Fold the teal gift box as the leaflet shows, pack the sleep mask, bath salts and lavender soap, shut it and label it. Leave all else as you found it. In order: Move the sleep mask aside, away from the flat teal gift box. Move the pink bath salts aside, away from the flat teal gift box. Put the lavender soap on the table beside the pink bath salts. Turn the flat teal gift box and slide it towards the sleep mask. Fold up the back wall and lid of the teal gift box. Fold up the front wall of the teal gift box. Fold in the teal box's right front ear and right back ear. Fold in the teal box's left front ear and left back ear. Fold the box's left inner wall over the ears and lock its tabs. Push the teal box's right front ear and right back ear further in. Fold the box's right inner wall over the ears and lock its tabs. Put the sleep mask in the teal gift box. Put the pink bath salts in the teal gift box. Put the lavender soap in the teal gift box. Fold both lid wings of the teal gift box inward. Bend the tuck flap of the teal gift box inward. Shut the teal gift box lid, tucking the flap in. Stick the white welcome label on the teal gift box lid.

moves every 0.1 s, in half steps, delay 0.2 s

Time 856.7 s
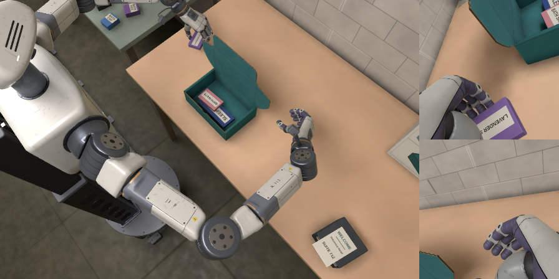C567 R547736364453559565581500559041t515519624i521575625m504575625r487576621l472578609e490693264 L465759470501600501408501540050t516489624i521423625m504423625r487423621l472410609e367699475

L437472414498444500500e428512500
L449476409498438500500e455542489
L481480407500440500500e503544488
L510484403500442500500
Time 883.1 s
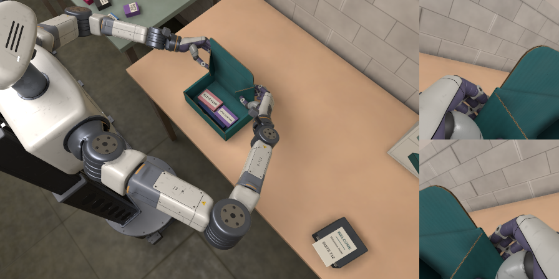C567 R516739391443544570575492566034t514519624i521568626m504568625r487569622l472570609e496690272 L485739427562544435425507434034t515480624i521431625m504431626r488432622l473429609e358722467

Lt501491499i500504499m500502499r500502499
Rt501507500i500495499m500498500r500493500l500494500 Lt500492499i499504499m500502500r500503499
Rm500498499 Lt500493499i499505499m500503500l500501500
Rt501507499i500494499m500497500r500493500l500494500 Lt500492499i500506499l500502500
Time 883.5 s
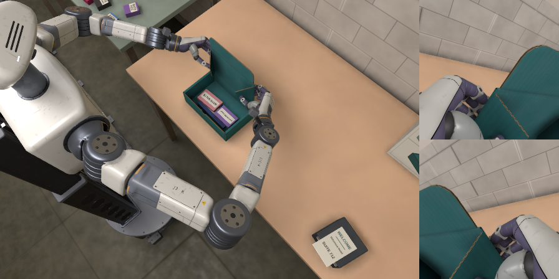C567 R516739391443544570575492566032t515521624i521568626m504568625r487568622l472570609e496690273 L485739427562544435425507434027t515475624i521433625m504433625r488434622l473434609e358722467

Rt500508498i500494499m500497499r500498499l500496500 Lt500491498i500507499m500503499r500503499l500502500
Rt500509498i500494499m500497500r500497499 Lt500490498m500504499r500501500l500502500
Rt500509498m500497499l500498500 Lt500495499i500504500m500503500l500502500
R502500498t500503500i500498500m500499500r500499500l500499500 L498500502t500499500i500501500m500501500l500501500
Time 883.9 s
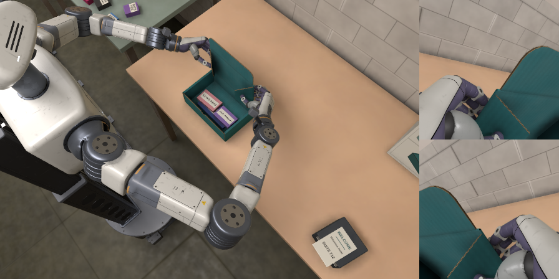C567 R516739391443544570575492566024t515525624i521564625m504565625r487563622l472563609e496690273 L485739427562544435425507434020t515471624i521436625m504436625r487436621l473436609e358722466

R504500494t500497500i500502500m500502500r500501500l500502500 L494500504t500502500i500499500m500498500r500499500l500499500
R509500489t500494501i500504500m500505501r500503500l500504500 L491500511t500504500i500496500m500496500r500497500l500496500
R513500483t500493501i500505500m500506501r500505500l500506500 L487500515t500505500i500495500m500494500r500495500l500494500
R513500483t500492500i500509500m500509500r500511500l500511500 L485500517t500508500i500491500m500491500r500490500l500486500e484488509
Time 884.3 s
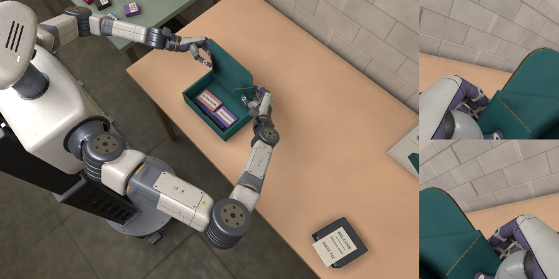C567 R516739391443543570574492566022t515527624i521563625m504564625r487563622l473562609e496690272 L485739427562544435425507434019t515471624i521436625m504436625r487436621l473437609e358722467

R509500487t500492500i500508500m500507500r500511500l500511500 L489500513t500509500i500492500r500491500l500489500e486488509
R508500494t500495500r500507500l500509500 L492500508t500508500i500495500e492492504
Rt500499500 Lt500503500e496498502
hold
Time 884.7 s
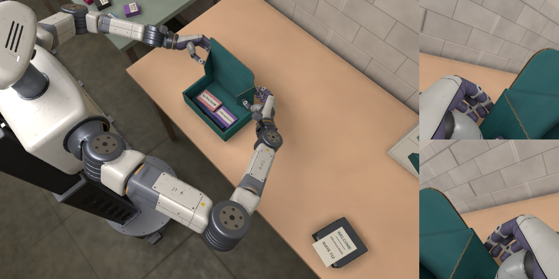C567 R519739388443544570575492566042t515516624i521573625m504574625r487575622l473575609e496689271 L482739430562544435425507434039t515481624i521426625m504426625r487426621l473424609e354719468

hold
Lt500499501
Lt500499501
hold
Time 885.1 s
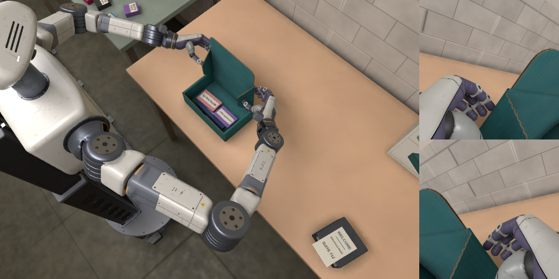C567 R519739388443544570575492566043t515516624i521575625m504574625r487575622l473578609e496689271 L482739430562544435425507434042t515483624i521426625m504426625r487425621l473423609e354719469

hold
R500500500t500499501i500502500m500502500r501502500l500502500 Lt500501500i500498500m500498500r500498500l500498500
R502500498t500491500i500509500m500509500r501508500l500506500 L500500502t500509500i500491500m500491500r500491500l500491500
R506500496t501490500r500508500 L498500506t500510500
R512500493t500493500l500505500 L497500512t500507500
R516500493t500498500l500503500 L495500516t500502499
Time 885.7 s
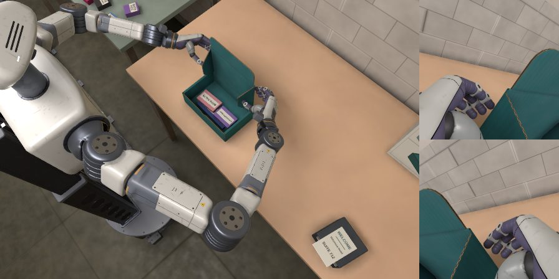C567 R519739388443544570574492566054t515511625i521580625m504580625r488580622l473582610e496689271 L482739430562544435425507434051t515487625i521420625m504420625r487419622l473417610e354719469

R518500493t500501500 L495498518
R518500493t500504500 L493498520t500499500
R519498491t500503500 L493500522
R523498489 L491500525
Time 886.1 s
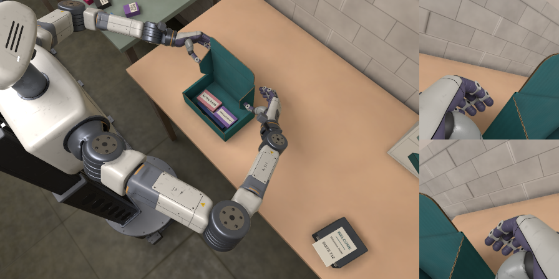C567 R523739386443544570575492566060t515508624i521583625m504583625r487584622l473586610e496689271 L480739434562544435425508434059t515491624i521417625m504417625r487416621l473414609e353717470

R533498482 L488498535
R543500477 L485498547
R541500480 L485498545
R533500484 L488500535
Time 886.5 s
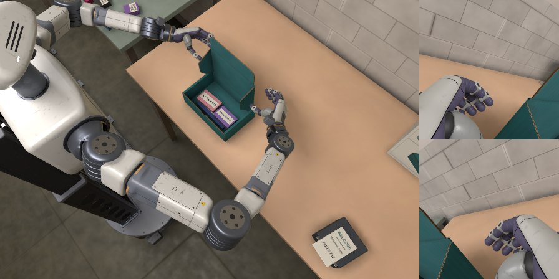C567 R528739383443543570575492566058t515510624i521583625m504583625r487584622l473586610e496689272 L479739439562544435425507434058t515490624i521417625m504417625r487416621l473414609e351714472

R518498491 L493500518
L496500508
R500500500
hold
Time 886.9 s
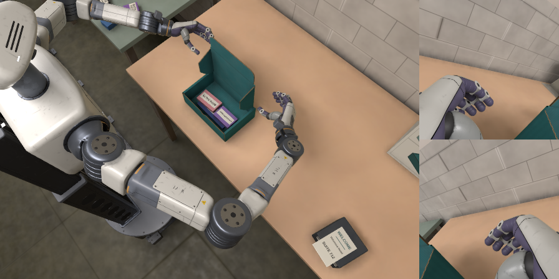C567 R533739381443544570574492566058t515510624i521583625m504583625r487584622l473586610e496689273 L477739445562544435425507434058t515490624i521417625m504417625r487416621l473414609e348708474

hold
R492500492498512500500 L493500488502490502500e485536483
R481498487496522500500 L485500481502480504500e474566467
R477496481496526500500 L479500477500474504500e474570463
R477496485496522500500 L481496481500476502500
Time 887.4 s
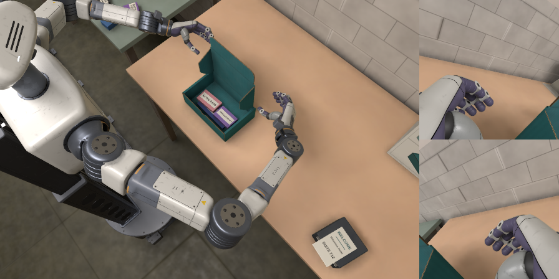C567 R533739381444544571576492564058t515510624i521583625m504583625r487584622l473586610e496689272 L476739445563544436426507433058t515490624i521417625m504417625r487416621l473414609e347710474

R481500487496520500500 L485498485500478502500
R483500489496520500500 L487500485500478504500
R483500487496522500500 L487500483500478504500
R481498487498522500500 L485498481500480504500
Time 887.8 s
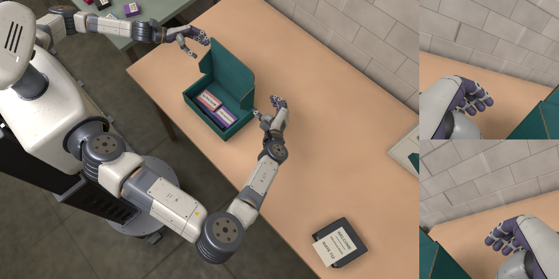C567 R529738378456546577585494552058t515510624i521583625m504583625r487584622l473586610e492686264 L473738441571546447438506422058t515490624i521417625m504417625r487416621l473414609e343722467

R479500489496520500500 L485500483500482504500
R482500495496514500500 L489500487500484502500
R486500499498512500500 L493502488500486502500
R490500495498512500500 L493500490500488502500
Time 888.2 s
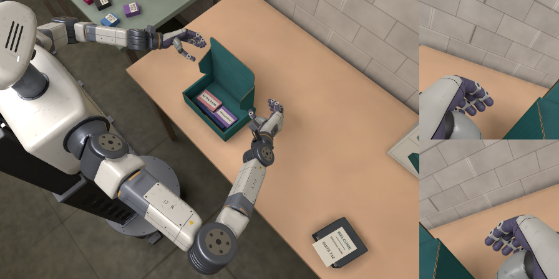C567 R526738375468548582592495539058t515510624i521583625m504583625r487584622l473586610e487687258 L470738439577548458449505414058t515490624i521417625m504417625r487416621l473414609e342729462

R489502491498512500500e473536482 L493500490500488502500
R488498493498510500500e475534485 L493498488500488502500
R490500493498512500500e475532485 L493500490500488502500
R492498492498512500500e477528487 L493500490500488502500
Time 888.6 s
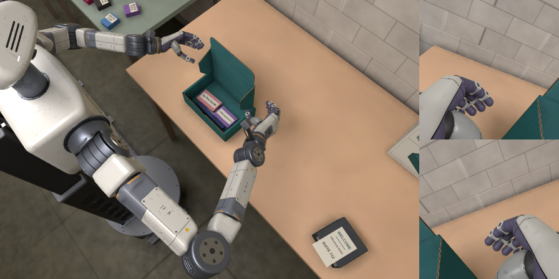C567 R524738374475550583595496530058t515510624i521583625m504583625r487584622l473586610e481694254 L469738437580549466458504409058t515490624i521417625m504417625r487416621l473414609e344734458

R492500494498512500500e477528487 L493500490500488502500
R490500495500512500500e479526491 L493500490500490502500
R490498495500512500500e479524491 L493500490500490502500
R490498495498512500500 L493500490500488502500
